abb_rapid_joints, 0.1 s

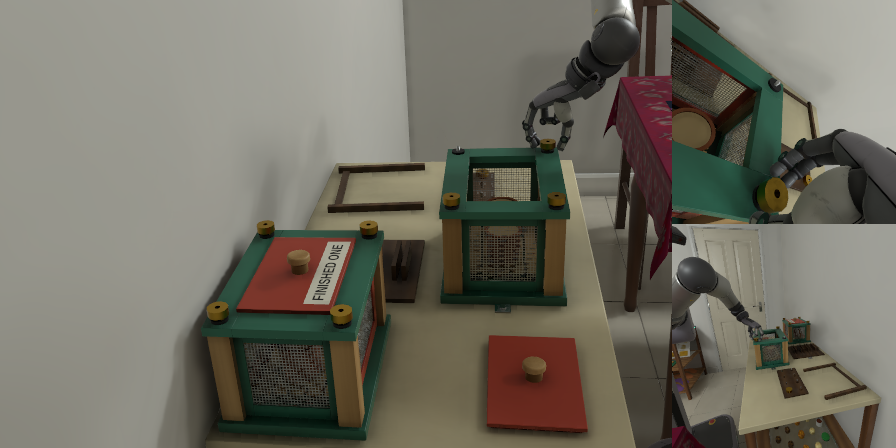R joints 133 51 49 136 -108 -88 123, 411 -168 174, 0 0 -100, 72 -69 0, 32, tips 12 17 104, 20 61 105, 5 61 105, -8 33 54. Torso joints 738. Base. Camera 826 1042 661, -3 -90 -44, -99 8 -9
MoveAbsJ [133.3,51.0,49.2,136.2,-107.6,-88.0,123.4], vmax, fine, tool0;
g_MoveTo 31.7;
Set_thumb [11.9,17.0,104.1];
Set_index [20.0,61.1,105.2];
Set_middle [4.7,61.4,105.5];
Set_ring [-7.8,33.3,53.7];
Set_torso [737.8];
Set_base [0.0,0.0,0.0];

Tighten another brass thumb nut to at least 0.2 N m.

g_MoveTo 31.8;
Set_thumb [11.5,16.5,104.2];
Set_index [20.4,61.1,105.2];
Set_middle [5.7,61.5,105.5];
Set_ring [-8.8,33.4,55.2];
